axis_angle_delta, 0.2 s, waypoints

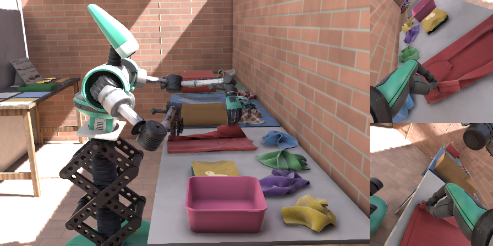R 317 86 42, 0 16 -99, 0 99 16, 0, tips 15 38 125, 21 51 126, 7 50 126, -13 47 122, -28 49 109. L 612 83 100, -1 7 -100, -8 99 7, 0, tips 16 -39 125, 22 -50 126, 8 -50 126, -12 -47 122, -27 -49 109. Base. Camera 387 -1720 600, 0 96 -27, 100 0 -2

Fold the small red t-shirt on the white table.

right position: 0.0 -0.5 0.0; rotation: 0.40 0.15 -0.90 1.7; thumb: 0.5 3.9 -2.1; index: -0.3 -2.3 -1.1; middle: -0.2 -1.2 -0.7; ring: 0.0 0.1 0.0; little: 0.0 0.0 0.0
left position: 0.0 -2.1 -0.6; rotation: 0.94 0.34 0.00 0.7; gripper: 0.0; thumb: 0.4 -3.9 -2.2; index: -0.4 2.3 -1.2; middle: -0.4 1.2 -0.7; ring: 0.0 0.0 0.0; little: 0.0 -0.1 0.0
base: 0.0 0.0 0.0
